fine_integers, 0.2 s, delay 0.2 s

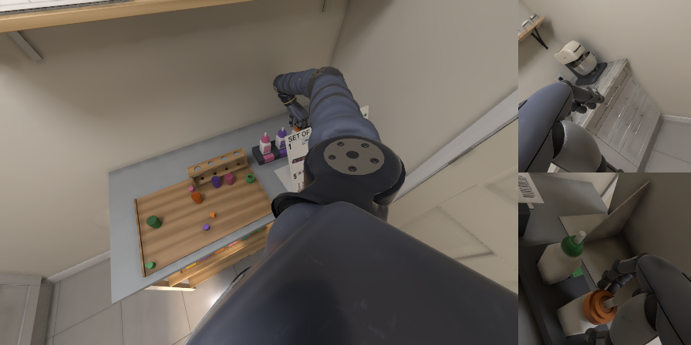R 333 -718 129, 0 0 -100, -99 -12 0, 50, tips 14 14 124, 24 79 125, 7 79 125, -10 41 63, -22 40 57. L 429 419 386, 32 11 -94, -88 -32 -34, 96, tips 15 12 123, 21 -106 124, 4 -106 125, -13 -107 122, -28 -104 102. Base. Head -54 55. Camera 93 -58 701, 34 -46 -82, -81 -59 0
33312,-71772,12887,23455,-20871,-48,5048,1436,1381,12405,2411,7921,12536,680,7937,12498,-1035,4123,6284,-2168,3959,5694,42913,41947,38587,-23254,16336,-2919,9600,1507,1199,12309,2109,-10566,12423,398,-10619,12530,-1254,-10691,12154,-2814,-10437,10222,0,0,0,-9419,9608

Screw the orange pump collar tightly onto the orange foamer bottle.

33193,-71842,12936,29027,-11902,-75,5052,1535,1393,12406,2407,7983,12537,676,8021,12492,-1032,4104,6517,-2156,3942,5855,42903,41938,38591,-23252,16335,-2921,9600,1506,1197,12309,2111,-10564,12424,397,-10617,12530,-1256,-10692,12153,-2815,-10436,10223,1,0,2,-9408,9606
